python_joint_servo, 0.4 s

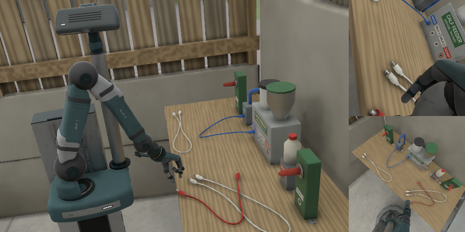R joints -101 14 145 -17 -22, -16 394 907, 21 12 -97, -48 88 0, 13, tips 15 27 124, 15 67 125, 7 43 74. Torso joints 624. Base. Camera 1241 210 1780, -90 15 -42, 21 97 -11
arm.servo_j([-1.757, 0.238, 2.524, -0.305, -0.391])
arm.gripper.move(0.013)
arm.move_thumb(0.015, 0.027, 0.124)
arm.move_index(0.015, 0.067, 0.125)
arm.move_middle(0.007, 0.043, 0.074)
torso.move(0.624)
base.move(0.000, 0.000, 0.000)

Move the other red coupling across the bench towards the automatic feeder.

arm.servo_j([-1.757, 0.279, 2.523, -0.342, -0.392])
base.move(0.000, 0.000, 0.001)
